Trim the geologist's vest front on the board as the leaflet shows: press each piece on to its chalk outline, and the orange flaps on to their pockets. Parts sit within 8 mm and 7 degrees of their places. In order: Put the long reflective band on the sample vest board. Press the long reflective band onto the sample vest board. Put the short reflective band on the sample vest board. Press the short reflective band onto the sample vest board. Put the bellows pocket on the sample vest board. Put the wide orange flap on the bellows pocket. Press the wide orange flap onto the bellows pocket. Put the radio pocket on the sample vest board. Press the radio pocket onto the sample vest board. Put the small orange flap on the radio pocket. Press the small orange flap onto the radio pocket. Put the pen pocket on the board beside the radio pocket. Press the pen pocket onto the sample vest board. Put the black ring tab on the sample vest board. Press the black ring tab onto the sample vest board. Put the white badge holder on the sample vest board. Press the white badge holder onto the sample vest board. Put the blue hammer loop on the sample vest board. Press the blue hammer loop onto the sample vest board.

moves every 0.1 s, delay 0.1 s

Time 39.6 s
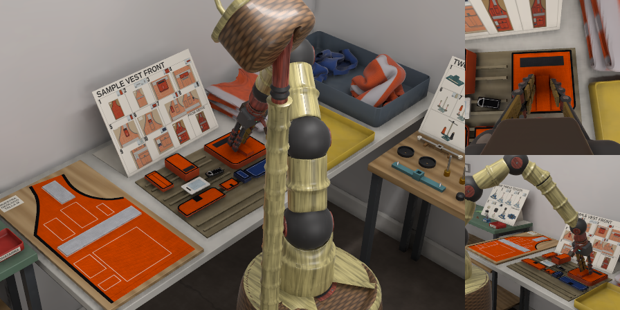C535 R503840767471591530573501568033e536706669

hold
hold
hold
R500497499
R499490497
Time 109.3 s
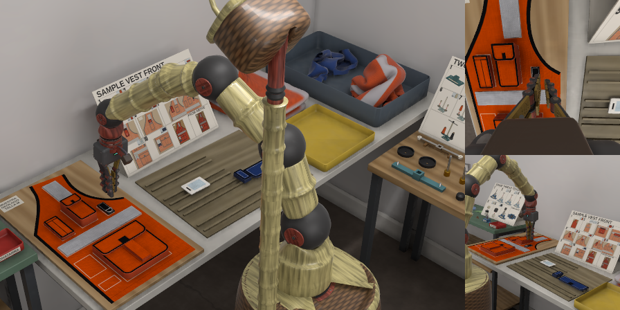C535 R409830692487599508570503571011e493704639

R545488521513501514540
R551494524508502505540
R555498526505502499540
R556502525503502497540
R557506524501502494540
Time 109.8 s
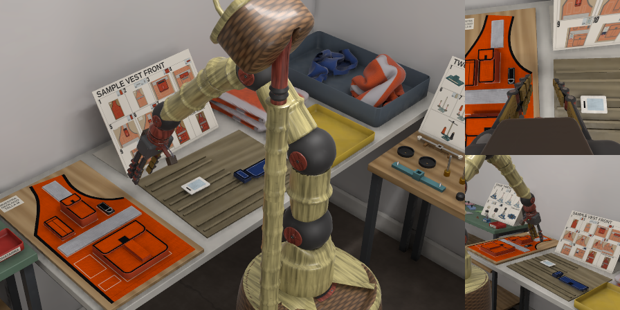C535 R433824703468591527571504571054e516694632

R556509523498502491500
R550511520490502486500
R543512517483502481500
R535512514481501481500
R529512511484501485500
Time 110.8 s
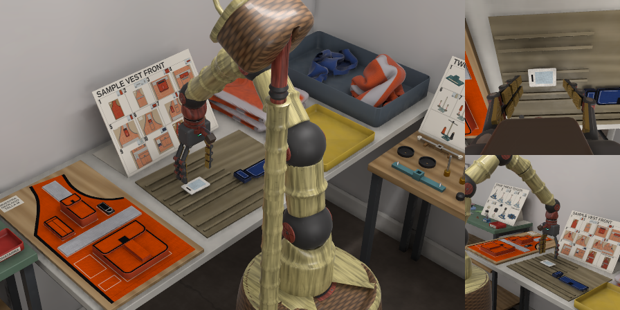C535 R469834718500600500573500568094e516699651

hold
hold
hold
R501510499
R501520499
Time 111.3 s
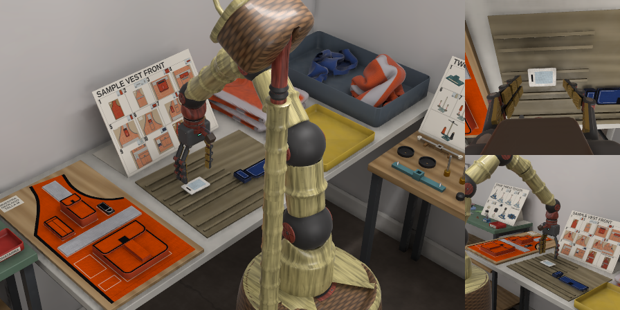C535 R469835718500600500573500568094e516699651

R501524499
R500519500
R501513499
R501507499
R501503499
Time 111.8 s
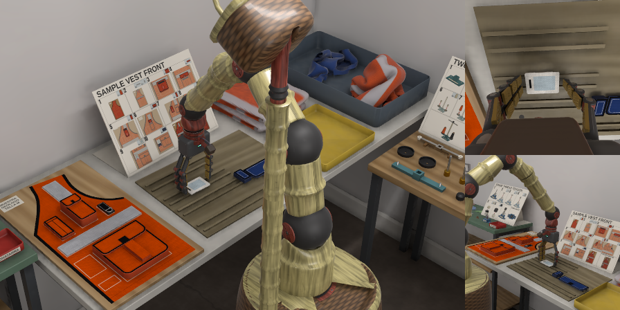C535 R469845718501600499573500568094e512703655

R501501499500501500475
hold
R501499500500500500500
hold
hold
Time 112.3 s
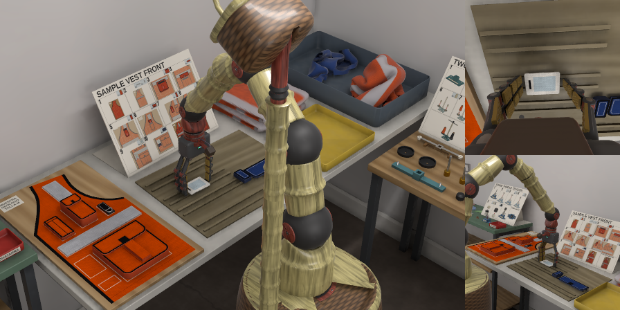C535 R469846718501600499573500568091e512704656

hold
hold
hold
R501498499
R500490498
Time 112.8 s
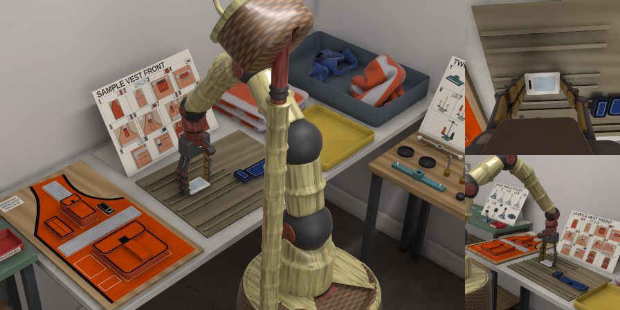C535 R469846718501600499573500568079e512704656

R498479495501501500500
R490468486503504503500
R482463476507509506500
R475466467511513512500
R470472462513516517500
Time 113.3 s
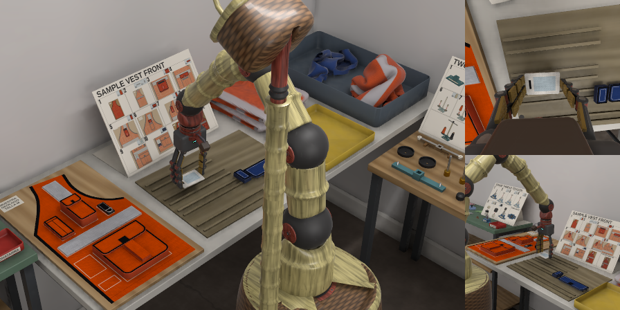C535 R463833711495600507579499561079e516697646

R468480459511518520500
R466485458507519521500
R466490456499520518500
R465492454492522515500
R464495452488523512500
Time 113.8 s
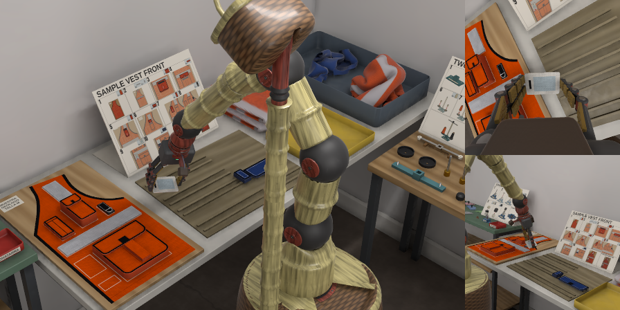C535 R444825687470592525594523527079e526690622

R464498451486523511500
R464500451485523510500
R465501452484523509500
R465503451484522508500
R465504451484522507500
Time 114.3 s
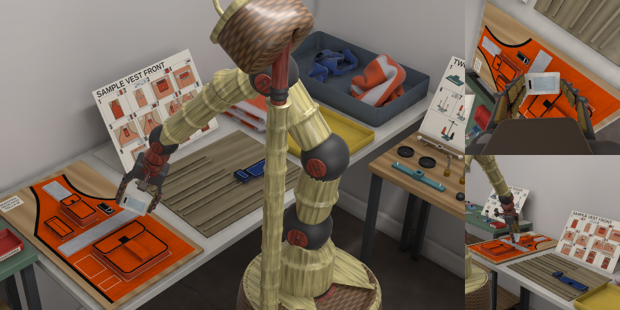C535 R427825665465592518591538483079e522690619

R465506451484522501500
R467508453483521493500
R468510455484519485500
R470511457486517480500
R474511462490514481500
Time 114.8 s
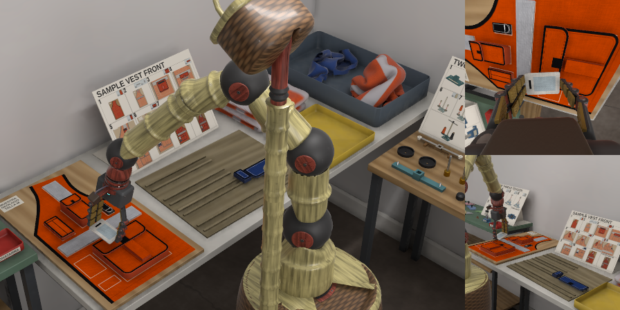C535 R410829640481598506579519442079e506694617

R479511468494511485500
R485509476496507491500
R490506484498504496500
R496502492499502499500
hold
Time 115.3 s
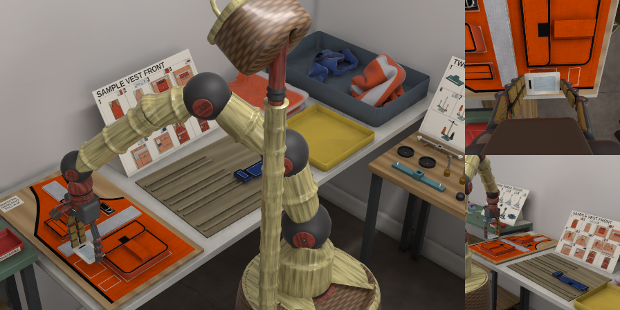C535 R401834627501600500572499430079e486703615

R501498500
hold
R500501500
R501509500
R502519500501501500500
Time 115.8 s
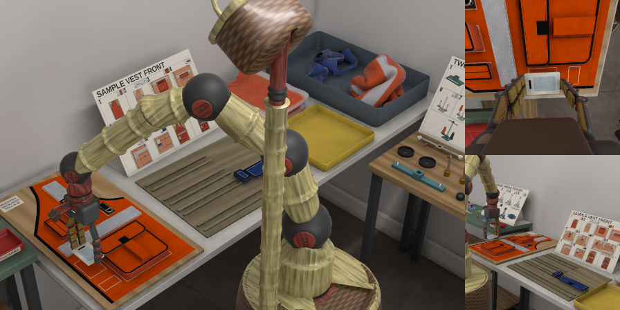C535 R401835627501600499571499430079e485704615

R502522500
R501519500
R501512500
R502507500
R502502500
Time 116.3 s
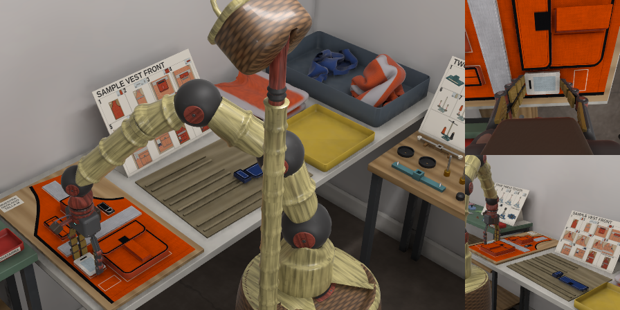C535 R401845627501600500571499429079e480708616

R502500500500500500510
R501499500
hold
hold
hold
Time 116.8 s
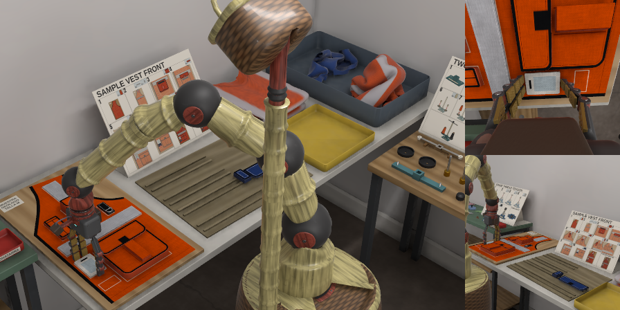C535 R401846627501600500571499429087e480708616

hold
R501497500
R501493500
R501489500
R502491500
R502495500
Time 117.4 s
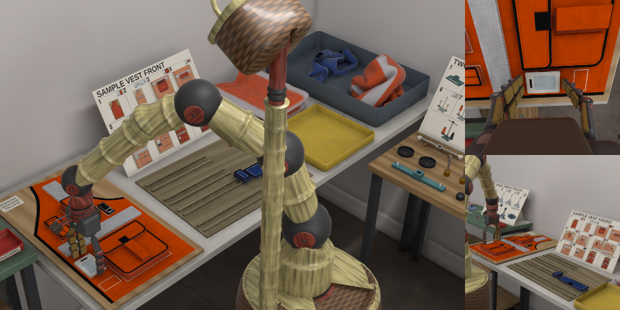C535 R401844627501600500571499429089e481707616

hold
R500498500500500500469
hold
hold
hold
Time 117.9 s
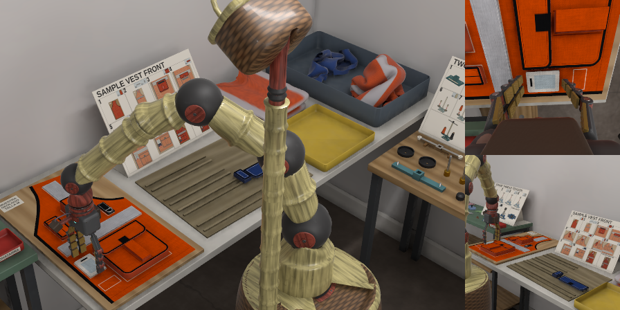C535 R401843627502600500571499429089e481707616

hold
hold
hold
hold
hold
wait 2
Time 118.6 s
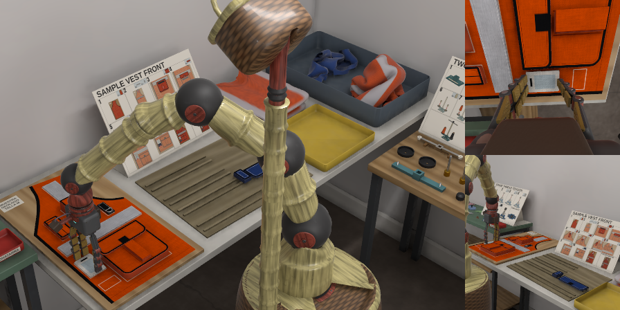C535 R401843627502600500571499429064e481707616

hold
hold
R502499500
R502500500
R502500500
R501500500
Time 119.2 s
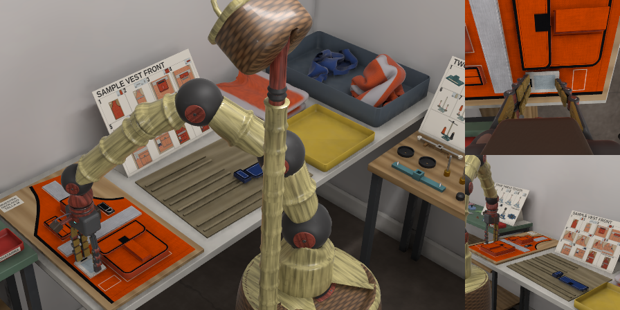C535 R401844627501600500571499429058e481707616

hold
hold
R501499500
hold
R501500500
hold
Re493498502
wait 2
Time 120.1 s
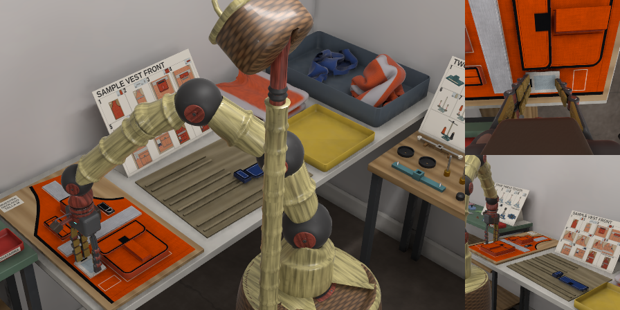C535 R401844627501600500571499429058e480707616

hold
R502495500
R502489500
R506478504500499500500
R512469510500498501488
R524466522501495506500
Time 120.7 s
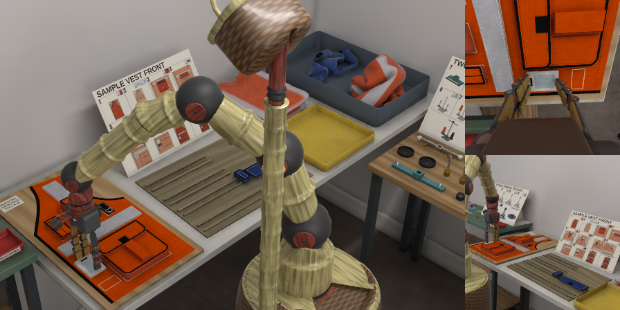C535 R401840628502600500571499430058e482705616

R534469532503491511500
R540475538507487515500
R540481539510486517500
R540486539512485516500e551482498
R540489540514485513500e546486497
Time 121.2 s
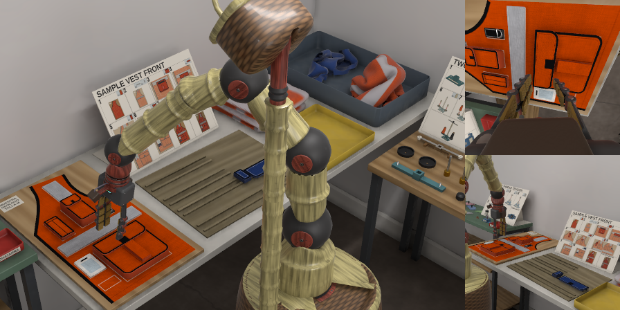C535 R417827644480598506580520444046e509692617

R541491541515484507500e537491498
R543493541514483500500e529495499
R543494542514482495500e521496500
R544496542513482492500e516497501
R545497542513482491500e513498502
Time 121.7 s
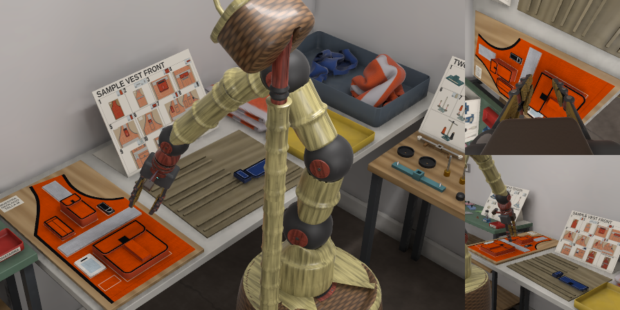C535 R438823664465592519589538477046e529687615

R545498542512482490500e510499503
R545499542512481490500
R545500543512481489500
R545501543511482488500
R545501543510483488500
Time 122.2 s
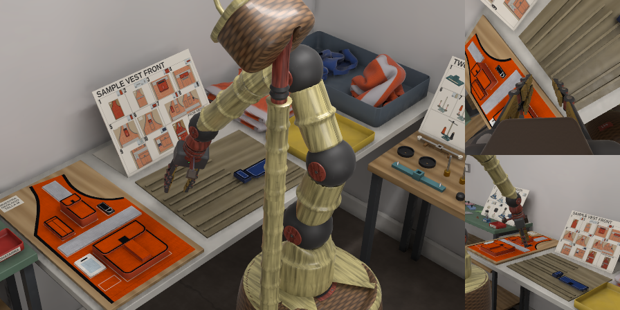C535 R460822686471592527595525516046e536686616

R545502543508483487500
R545503542505483486500
R545505541499484484500
R544506540492485483500
R543508540487486483500
